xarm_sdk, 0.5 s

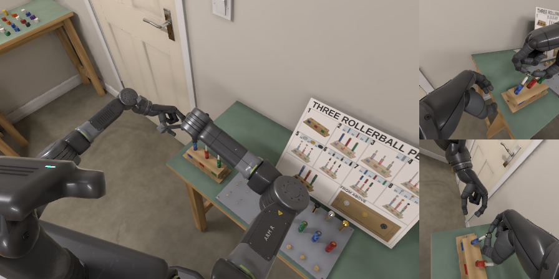R 570 2 111, 4 3 -100, 92 39 5, 5, tips 18 32 107, 18 60 108, 7 44 67, -10 42 60, -21 41 54. L 614 90 59, -37 -56 -74, -84 55 1, 30, tips 15 -25 124, 23 -69 125, 6 -69 125, -10 -40 66, -21 -39 60. Base. Camera 17 -259 868, 57 21 -79, 29 -96 -5
right.set_servo_cartesian([570.0, 1.7, 110.9, 177.1, -0.4, 112.8])
right.set_gripper_position(43)
right.move_thumb(18.1, 31.9, 106.7)
right.move_index(18.1, 59.5, 108.0)
right.move_middle(6.7, 44.0, 67.0)
right.move_ring(-10.3, 41.7, 59.8)
right.move_little(-21.3, 40.6, 54.2)
left.set_servo_cartesian([614.5, 89.7, 58.7, 179.6, -42.0, -122.7])
left.set_gripper_position(264)
left.move_thumb(15.0, -24.5, 123.9)
left.move_index(23.3, -69.3, 125.1)
left.move_middle(5.8, -69.4, 124.8)
left.move_ring(-9.9, -40.2, 66.4)
left.move_little(-21.0, -39.3, 59.9)
base.move(0.0, 0.0, 0.0)

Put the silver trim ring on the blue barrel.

right.set_servo_cartesian([569.1, 4.1, 105.3, 176.8, -1.9, 112.8])
right.set_gripper_position(18)
right.move_thumb(17.7, 33.6, 104.9)
right.move_index(18.2, 56.0, 106.4)
right.move_middle(6.7, 43.9, 66.9)
right.move_ring(-10.4, 41.7, 59.2)
right.move_little(-20.8, 40.8, 53.8)
left.set_servo_cartesian([614.5, 89.7, 58.7, 179.5, -41.9, -122.7])
left.set_gripper_position(268)
left.move_thumb(15.2, -24.3, 123.9)
left.move_index(23.5, -69.3, 125.0)
left.move_middle(5.8, -69.5, 124.9)
left.move_ring(-9.9, -40.2, 66.5)
left.move_little(-21.6, -39.3, 60.1)
base.move(-0.1, -0.1, 0.0)
